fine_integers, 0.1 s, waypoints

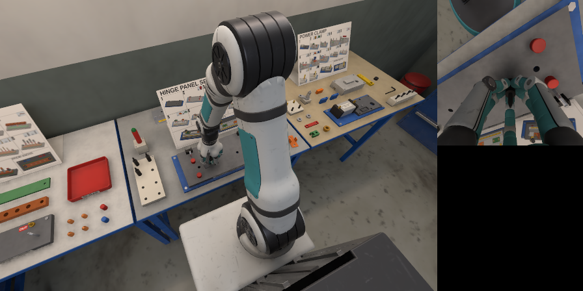R 432 12 61, -1 0 -100, 99 12 -1, 13, tips 0 -13 147, 13 -4 146, 9 12 147, -9 12 147, -13 -4 146. Base. Head -23 55. Camera 7 158 825, 52 -23 -82, -40 -92 0
43250,1199,6089,-20775,-23544,104,1293,0,-1305,14697,1341,-408,14644,926,1206,14674,-916,1207,14694,-1330,-449,14640,0,0,0,-4091,9677

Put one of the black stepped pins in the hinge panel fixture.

43278,1222,6131,-20922,-23438,17,95,0,-344,14164,87,-33,13940,205,31,13886,-47,70,13861,-224,-62,13985,-18,-19,6,-4055,9634
